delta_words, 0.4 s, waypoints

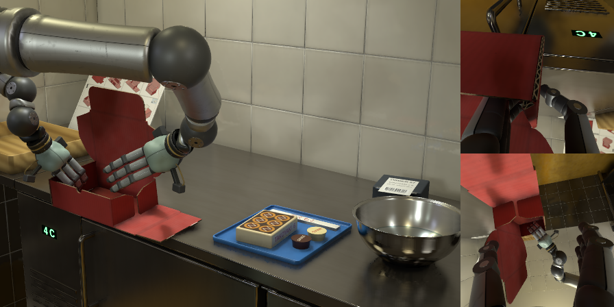R -206 484 1512, -61 58 54, -69 -7 -72, 126, tips 0 -76 144, 23 75 146, 0 75 146, -23 75 146. L -414 597 1752, 41 84 36, -73 7 68, 4, tips 0 12 143, 23 -11 145, 0 -10 145, -23 -10 145. Base. Camera 632, 0 28 96, 100 0 0

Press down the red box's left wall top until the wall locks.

R left 18 down 1 away 15 tipnear 2 ccw 1 tipright 6 close 8t500513505i500493502m500492502r500493502 L right 1 down 1 away 1 tipnear 1 tipleft 1 close 4t500484492i500506498m500510495r500511495
